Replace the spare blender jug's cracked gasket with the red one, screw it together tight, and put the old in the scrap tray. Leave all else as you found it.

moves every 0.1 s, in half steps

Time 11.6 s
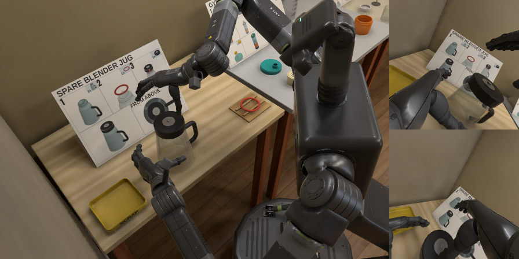C548 R459670423467594490409472530096t515483621i521611621m504612623r487612619l472609599e524623497 L458704405531537588594501467096t515527614i521379615m504379616r487378612l472382591e509707291

R510512489500552469500 L510510503
R512512490500554469500
R512512490500554469500
R511510492500550469500e469488430
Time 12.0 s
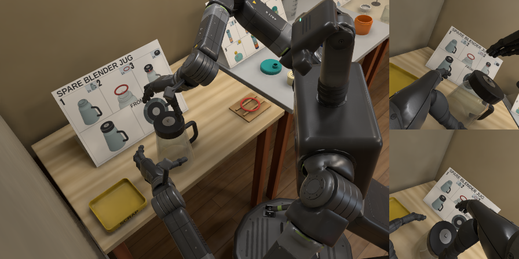C548 R462673421486599498422490561096t515483621i521611621m504612623r487612619l472609599e516618482 L458705405531537587594500466096t515527614i521379615m504379616r487378612l472382591e509707291

R510512494501546471500e473494439
R509508496500536478500e483492451
R506506496500524487500e491492466
R504500500501512494500
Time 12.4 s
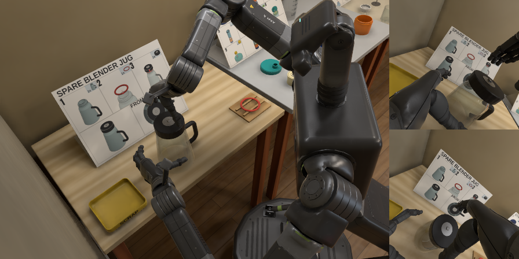C548 R463675420500600500436500577096t515483621i521611621m504612623r487612619l472609599e512617472 L458705405531537587594500466096t515527614i521379615m504379616r487378612l472382591e509707291

hold
hold
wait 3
R500498504 L503498504
hold
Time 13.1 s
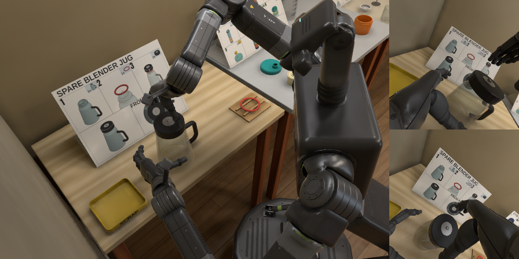C548 R464675420500600501437500578096t515483621i521611621m504612623r487612619l472609599e512616471 L458705405531537587594500466096t515527614i521379615m504379616r487378612l472382591e509707291

hold
hold
hold
R504512502497502501500 L506502514
R504526505 L510506528499502502500
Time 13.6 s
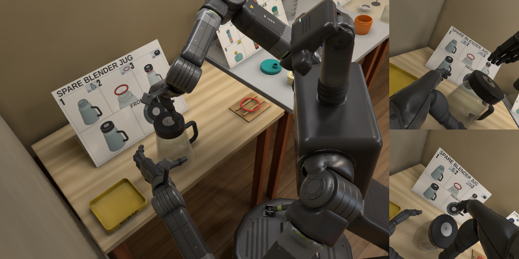C548 R463675420500600500437500578096t515483621i521611621m504612623r487612619l472609599e512617472 L459705405531537587594500466096t515527614i521379615m504379616r487378612l472382591e509707292

R505544507 L516514544
R505554507500502500500t500504502i500497502m500497502r500497502l500494504 L518518552t500497502i500503502m500504502r500504502l500502502
R504556505t500506503i500495503m500495503r500494503 L522520554t500495504i500505504m500506504r500506504l500504503
R504546502i500494503m500495503r500494502e491514500 L521516547t500495503l500504503
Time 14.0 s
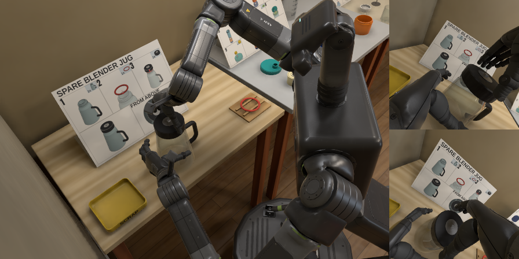C548 R464685421500600500438501579096t515485622i521609623m504609624r487609621l472605602e510621473 L462709415532538587594500465096t515525616i521382616m504382618r487381614l472384593e507712298

R502528501t500504501i500496501m500499500e493510496 L516510535i500504503l500504503
R502514501t500509503i500495502m500498500e496504498 L512506524i500502501l500502502
Rt500501500i500499500r500497500l500498501 L506504514
Rt500504501i500497501m500497501r500495500l500497502 Lt500499500i500503501m500502501
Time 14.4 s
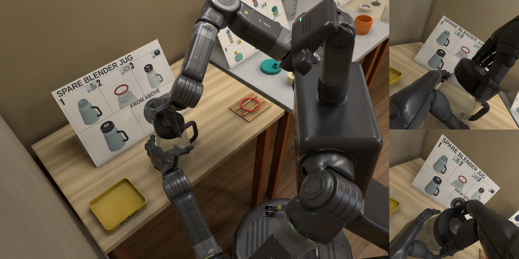C548 R464689421500600500438500579096t515490624i521605624m504606625r487605621l472603603e509622472 L464711420532538587594500465096t515521618i521385619m504385620r487384616l472387596e507714303

R502504501500500500500t500507502i500495502 L502500501500502500500t500502499i501500500m500501500
R502502501t500508502m500498501 Lt500497502i500502502m500503502r500503502l500502502
Rt500512503i500490503m500495500r500496500l500497502 Lt500496503i500503503m500505503r500505503l500506504
Rt501514503i499490503m500495500 Lt500496502i500505503r500505503l500505504
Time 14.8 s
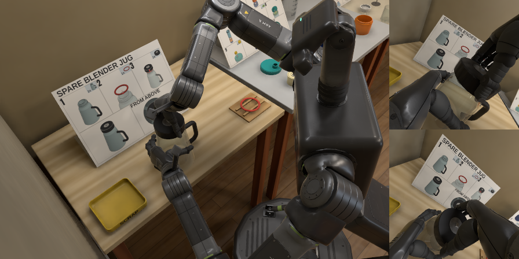C548 R464689421499600500438500579096t515490624i521605624m504603626r488600621l472600605e509622472 L464711420533538587594500465096t515520619i521387621m504388622r487386618l472390598e507714303

Rt501515503i499489503 Lt500498501i500509504m500505503r500505503l500505503
Rt501516503i499489503m500497500 Lt500496503i500504502m500505502r500505503l500504503
Lm500505501r500505502l500504503
Rt501517503i499488503m500496500 Lt500495503m500501500r500506501
